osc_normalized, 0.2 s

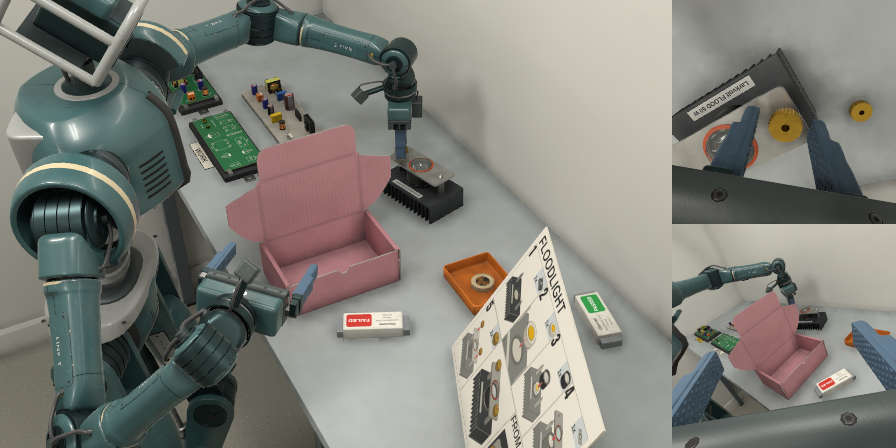R 349 -296 393, 23 97 -12, 96 -25 -12, 110. L 498 422 106, -1 -3 -100, 0 100 -3, 42. Base. Camera 584 -1323 1267, -11 78 -61, 99 8 -7

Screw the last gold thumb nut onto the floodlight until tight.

[0.000, 0.000, 0.000, 0.000, 0.000, 0.000, -1.00, 0.047, 0.021, 0.100, 0.000, 0.001, 0.142, 0.23, 0.000, 0.000, 0.000]
